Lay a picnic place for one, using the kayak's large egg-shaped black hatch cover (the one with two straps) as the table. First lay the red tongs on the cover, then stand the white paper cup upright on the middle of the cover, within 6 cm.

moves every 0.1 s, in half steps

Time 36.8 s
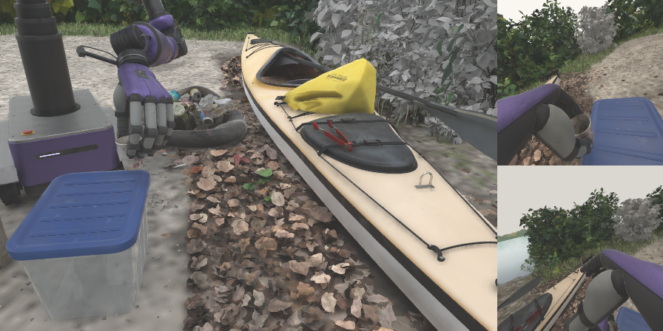C526 R410488533573563526545485412168t526481716i537682718m507683719r478684713l451681680e253523508 L417604489486594470438515577053t526461717i537380719m507382719r479386713l452382691e415558660

L548492528500492500500
L578490542500488500500
L589490549498486501500e531492532
L593490551500486500500e532490530
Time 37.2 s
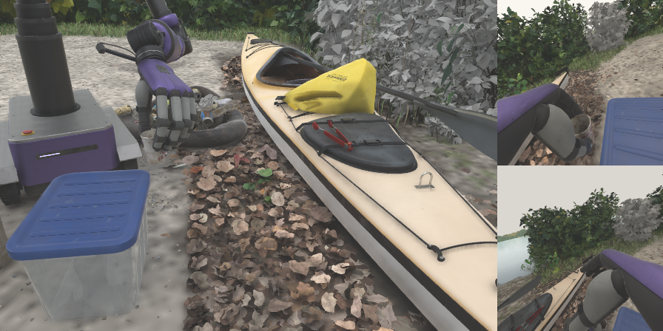C526 R410488533573563526545485412168t526481716i537683718m507683719r478684713l451681680e253523508 L434602498489594468431516570053t526461717i537380719m507383719r479386713l452382691e419557667

L593490551500486500500e529490526
L593490548502484499500e526490523
L594490550502484499500
L593490551502484499500
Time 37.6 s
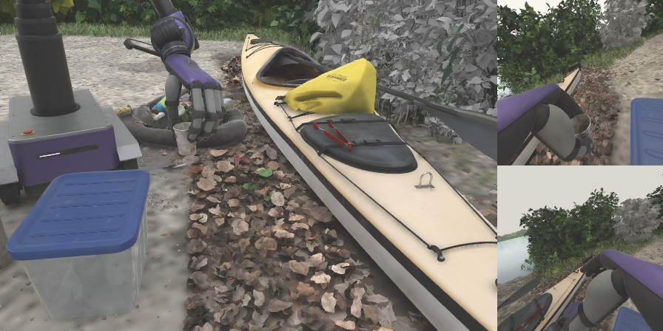C526 R410488533573563526545485412168t526481716i537682718m507683719r478684713l451681680e253523508 L453600507492594467424516563053t526460717i537380719m507383719r479386713l452382691e426555676

L593490551502484499500
L592492549502486499500e527486514
L594492550503486497500e529484513
L594490550503484497500e523486510
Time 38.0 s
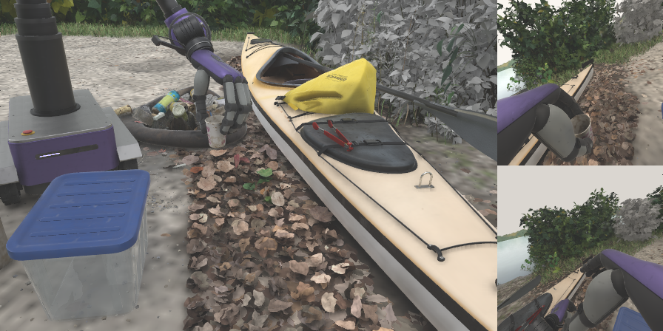C526 R410488533573563526545485412168t526481716i537682718m507683719r478684713l451681680e253523508 L474599518496594467417515554052t526460717i537380719m507383719r479386713l452382691e431552683

L592490549502484499500t501496500l500501500e522486508
L593492551502484499500e522486508
L594492550500486497500
L592492549502486496500i499503500m500502500r500501500l500501500
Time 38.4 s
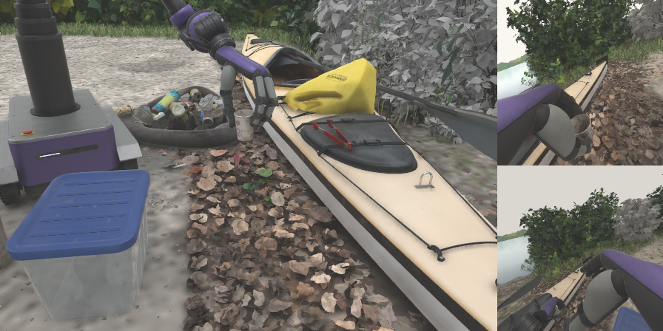C526 R410488533573563526545485412168t526481716i537682718m507683719r478684713l451681680e253523508 L498597530500594467411515544052t526460717i537380719m507383719r479386713l452383691e437549689

L592492549503484497500
L593492551502484499500e522486498
L593494551500486497500t501495500i500504500r500501500e524482501
L593494551502486496500e520484496
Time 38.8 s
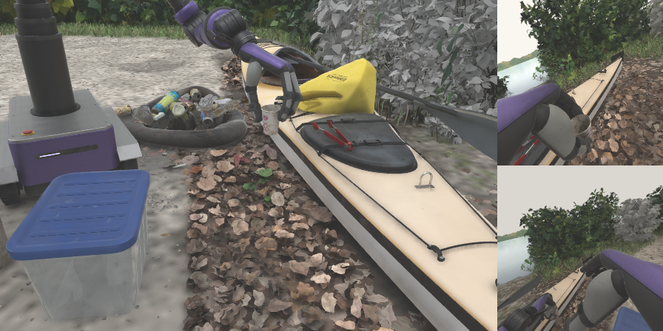C526 R410488533573563526545485412168t526481716i537682718m507683719r478684713l451681680e253523508 L517596539502594467408515536051t527460718i536381720m507383719r479387713l452384691e442545693

L593494551502484496500e518486491
L592494549502486499500
L593496551502486496500
L592496549502486496500
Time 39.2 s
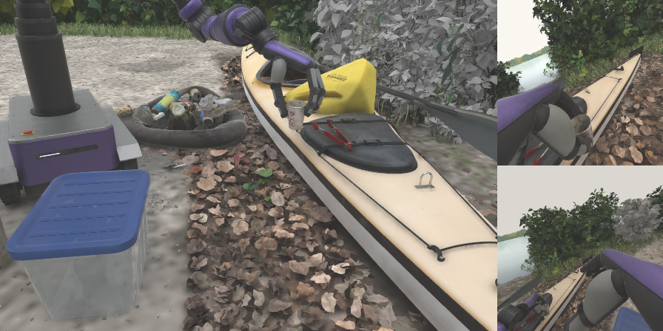C526 R410488533573563526545485412168t526481716i537682718m507683719r478684713l451681680e253523508 L541595551506595469404514526050t527459718i537381720m507384719r479388713l452384691e447541694

L592498549502486496500
L594496550502486496500e524484478
L593498551502486496500e525482477
L592498549502486496500e521484472
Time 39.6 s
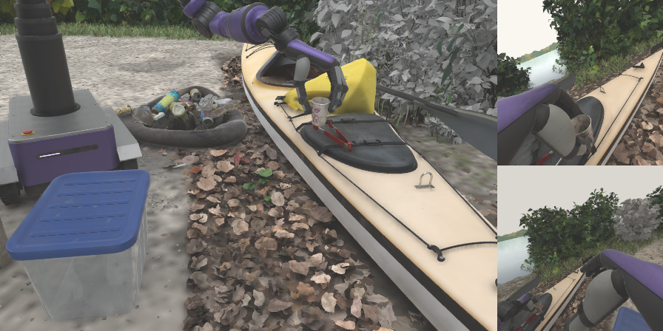C526 R410488533573563526545485412168t526481716i537683718m507683719r478684713l451681680e253523508 L562596562509595471402514517050t527459718i537381720m507384719r479388713l452384691e453536693

L591500552502486496500e520484468
L592502549502486496500e519484464
L592506549501486494500e517484458
L590512548502484493500e516484453
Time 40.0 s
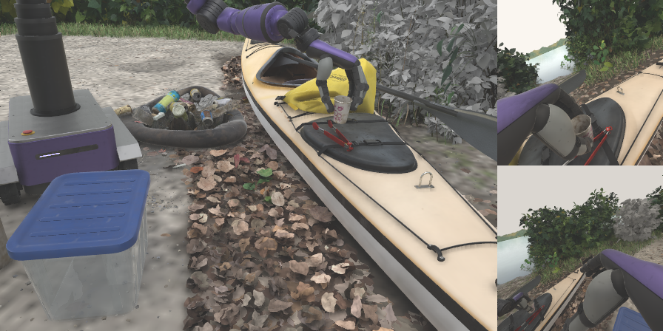C526 R410488533573563526545485412168t526481716i537683718m507683719r478684713l451681680e253523508 L584598573511596473401513508050t527459718i537382720m507384719r479388713l452384691e459531690

L589520549502484493500
L579532544502486493500
L564544538502486493500
L544552526502488493500
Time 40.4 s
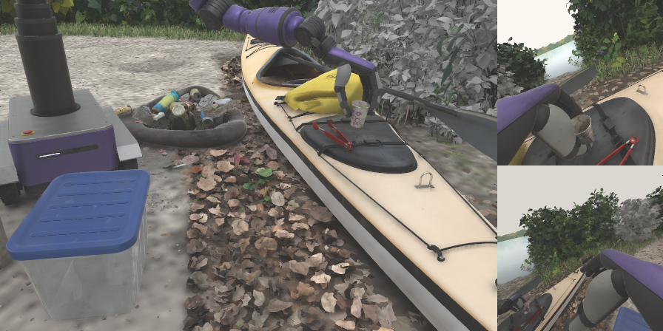C526 R410488533573563526545485412168t526481716i537682718m507683719r478684713l451681680e253523508 L600604581512596475401513501050t527459718i537382720m507384719r479388713l452384691e463526681

L521554514502490493500t500496499i500503499
L505548506
L497536500501494492500
L496522498
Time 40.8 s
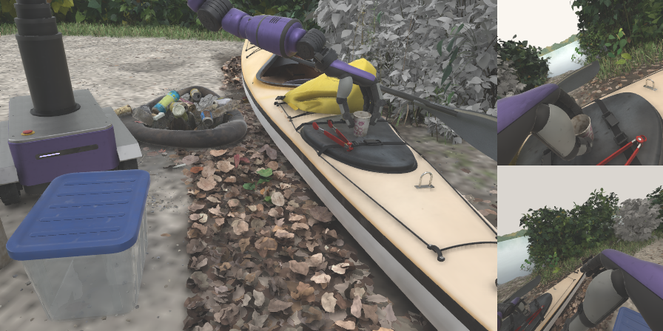C526 R410488533573563526545485412168t526481716i537682718m507683719r478684713l451681680e253523508 L603616583515596476401515497049t527458718i537382720m507384719r479388713l452384691e462526674

Lt500495499i500504499m500503500r500502500l500502500
L496500501
hold
hold
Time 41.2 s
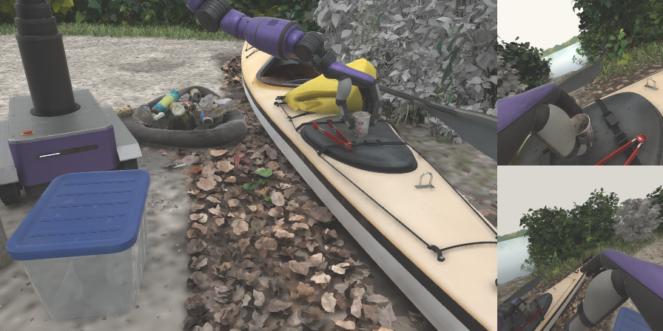C526 R410488533573563526545485412168t526481716i537682718m507683719r478684713l451681680e253523508 L603616583517596476401516496047t527458717i537383719m507385720r479390713l452386691e461527674

hold
hold
L497498500
hold
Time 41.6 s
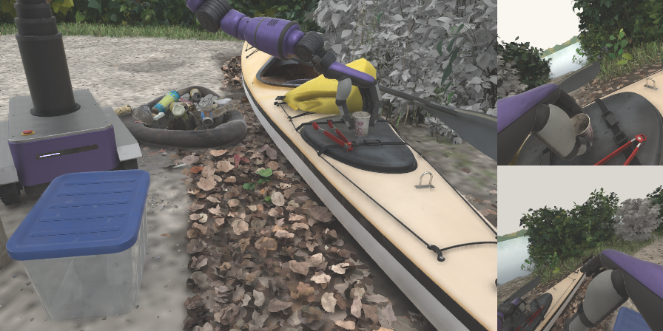C526 R410488533573563526545485412168t526481716i537682718m507683719r478684713l451681680e253523508 L603616582517596477401516496047t527457717i537383719m507385720r479390713l452386691e461527674

hold
hold
Lt500498500i500502500m500501500
Lt500499500i500501500m500501500
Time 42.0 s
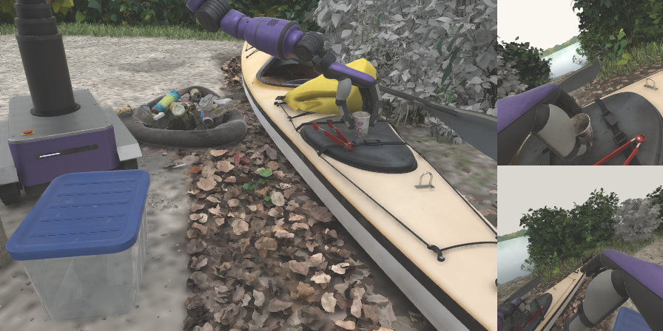C526 R410488533573563526545485412168t526481716i537682718m507683719r478684713l451681680e253523508 L603616582517596477401516496048t527458717i537383719m507385720r479390713l452386691e461527674

Lt500501500i500499500m500499500r500498500l500498500
Lt500503500i500497500m500497500r500497500l500497500
Lt500504500i500496500m500496500r500496500l500496500
Lt500507500i500492500m500490500r500490500l500490500
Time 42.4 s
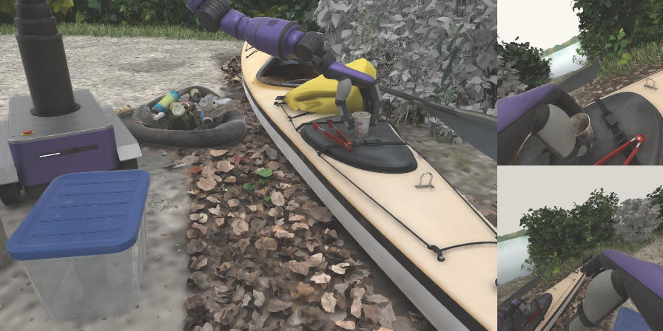C526 R410488533573563526545485412168t526481716i537682718m507683719r478684713l451681680e253523508 L603616582517596477401516496055t526462718i537379719m507381720r479386713l452382691e461527674

Lt500513500i500485500m500482500r500479500l500479500
Lt500514500i500484500m500482499l500477500
Lt500508500i500489500r500484500l500486500
Ll500494500
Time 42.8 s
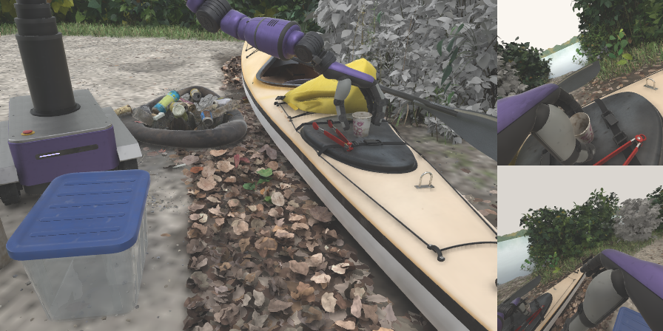C526 R410488533573563526545485412168t526481716i537682718m507683719r478684713l451681680e253523508 L603616582517596477401516496087t526475718i537362720m507362719r479364713l452358691e461527674

hold
hold
L497484503
L496462501
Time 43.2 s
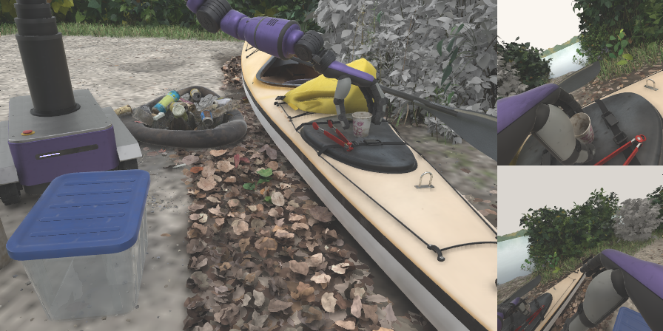C526 R410488533573563526545485412168t526481716i537683718m507683719r478684713l451681680e253523508 L603616582517596477401516496088t526475718i537361720m507361719r479360713l452356691e461528675

L496434501
L491412502
L481404508e514484527
L464406516500504503500
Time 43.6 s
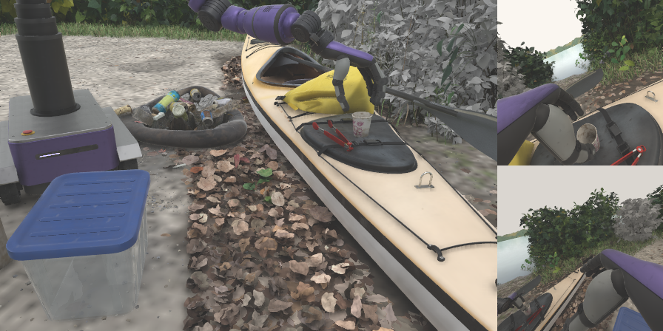C526 R410488533573563526545485412168t526481716i537682718m507683719r478684713l451681680e253523508 L601598583519595477402518495088t526475718i537361720m507361719r479360713l452356691e462527683

L446420523498508501500
L431440530497510500500
L425456535497510503500
L431466533497510503500
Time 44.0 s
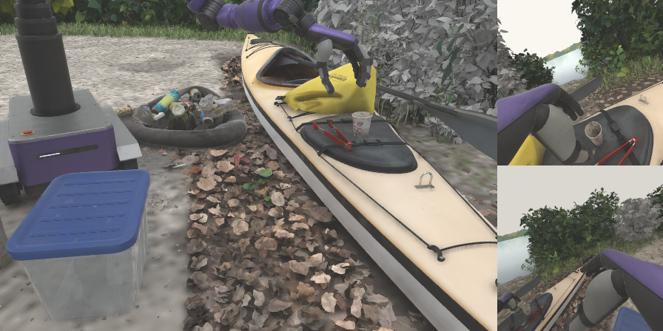C526 R410488533573563527545485412168t526481716i537682718m507683719r478684713l451681680e253523508 L585582590522594473403522499088t526475718i537361720m507361719r479360713l452356691e457530704

L441470529498510504500
L452478523499508506500
L467484516e505488519
L483492508501504504500
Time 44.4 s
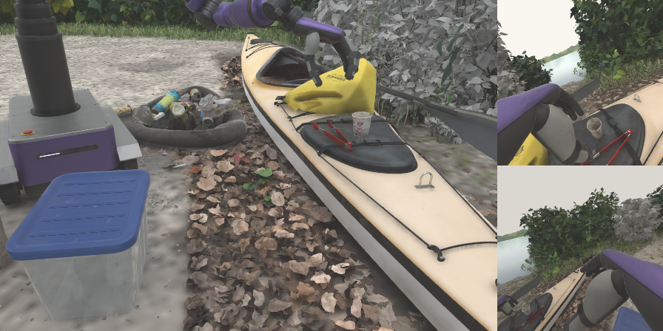C526 R410488533573563526545485412168t526481716i537683718m507683719r478684713l451681680e253523508 L576577594521593471403523502088t526475718i537361720m507361719r479360713l452356691e454530717

hold
L498498501
hold
hold
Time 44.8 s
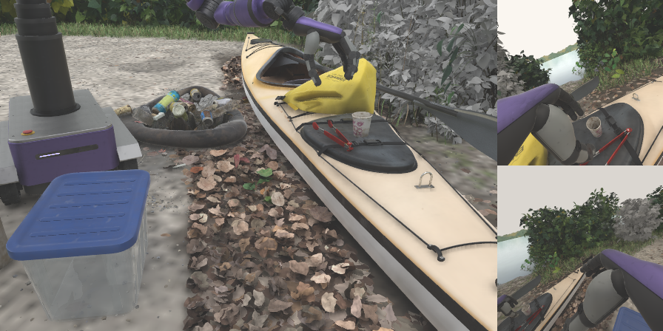C526 R410488533573563526545485412168t526481716i537682718m507683719r478684713l451681680e253523508 L575577594520594471402522504088t526475718i537361720m507361719r479360713l452356691e455529718

hold
hold
hold
hold
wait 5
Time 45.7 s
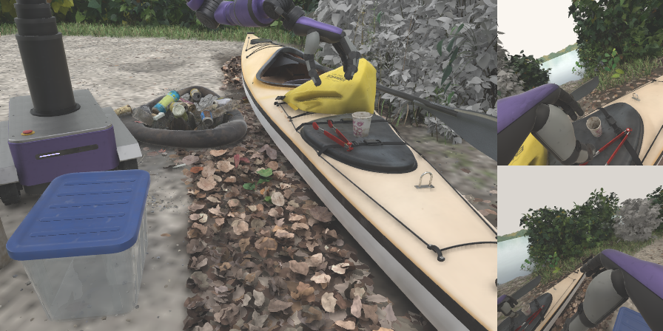C526 R410488533573563526545485412168t526481716i537682718m507683719r478684713l451681680e253523508 L575577594520594471402521504088t526475718i537361720m507361719r479360713l452356691e455528718

hold
hold
hold
hold
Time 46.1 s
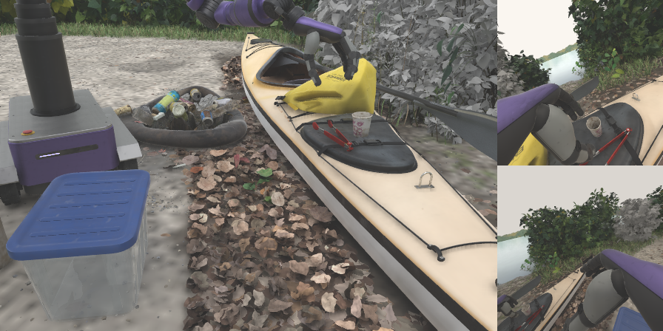C526 R410488533573563526545485412168t526481716i537683718m507683719r478684713l451681680e253523508 L575577594520594471402521504088t526475718i537361720m507361719r479360713l452356691e455528718

done
